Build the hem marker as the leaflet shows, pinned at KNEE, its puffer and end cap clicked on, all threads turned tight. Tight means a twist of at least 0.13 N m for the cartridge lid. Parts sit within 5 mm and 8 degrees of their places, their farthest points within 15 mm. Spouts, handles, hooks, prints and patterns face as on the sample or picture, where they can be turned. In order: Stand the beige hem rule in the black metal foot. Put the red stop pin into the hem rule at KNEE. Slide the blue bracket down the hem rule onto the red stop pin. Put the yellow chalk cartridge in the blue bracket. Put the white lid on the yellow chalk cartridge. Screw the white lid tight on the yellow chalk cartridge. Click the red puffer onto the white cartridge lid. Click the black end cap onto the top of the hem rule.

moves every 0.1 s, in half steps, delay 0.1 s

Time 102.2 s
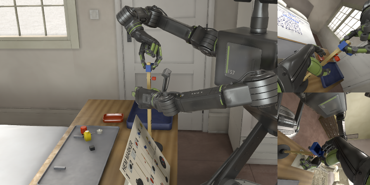C521 R508585550490587451597498477015t515530624i523561625m506560625r490543556l478542551e511554644 L506613548521525594597502478053t515488624i524420626m506419625r490460566l478461560e579580461

R497512502
R498512501t499510497m500493497
R497514499
R496514500
R496512500
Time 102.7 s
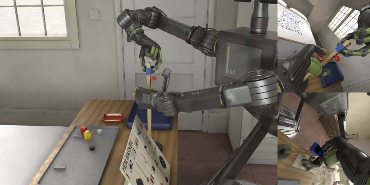C521 R508588550490587451597498477015t514529624i523560625m506560625r490543556l478542551e511555644 L506613548521525594597502478053t515488624i524420626m506419625r490460566l478461560e579580461

R496512500
R497514499t501512497i500496499
R497514499e505490501
R496512500
R496512500
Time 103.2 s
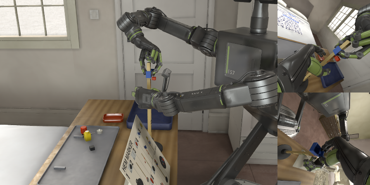C521 R508591550490587451597498477015t514530624i524560625m506560625r490543556l478542551e511556645 L506613548521525594597502478053t515488624i524420626m506419625r490460566l478461560e579580461

R496512500
R496502500
hold
hold
hold
